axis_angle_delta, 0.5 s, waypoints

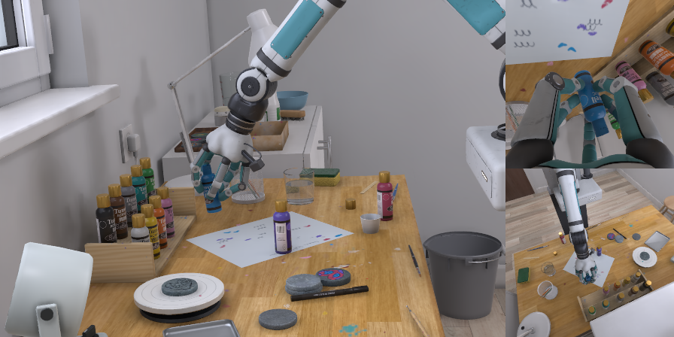R 692 -120 843, 45 -8 -89, 88 -15 46, 35, tips 0 -27 146, 21 -7 146, 15 19 146, -16 20 146, -22 -8 147. Camera 376 1409 1268, 14 -96 -24, -99 -13 -6

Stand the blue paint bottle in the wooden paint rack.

position: 2.9 -0.7 0.1; rotation: -0.08 -0.61 0.79 7.2; gripper: 2.1; thumb: 0.0 0.3 -0.1; index: -0.6 0.2 -0.3; middle: -0.5 -0.6 -0.3; ring: 0.5 -0.5 -0.3; little: 0.8 0.2 -0.3
